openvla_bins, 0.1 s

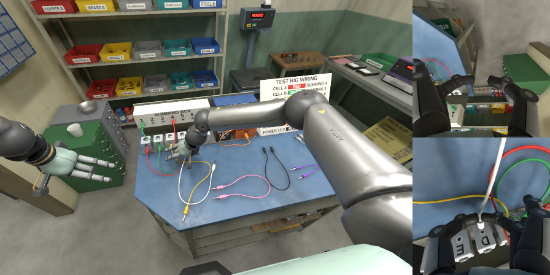R -107 84 791, -31 40 86, -95 -4 -32, 2, tips 0 -13 129, 23 81 143, 0 6 131, -23 86 142. L -414 123 542, 0 52 85, -100 2 -1, 21, tips 0 20 129, 23 -101 131, 0 -19 131, -23 -102 129. Base. Camera 1515, 0 -69 -72

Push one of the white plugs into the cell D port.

128 126 129 128 128 128 0 128 128 128 128 128 128 128 128 128 128 128 128 128 128 128 128 128 128 44 128 128 128 128 128 128 128 128 128 128 128 128 128 128 128
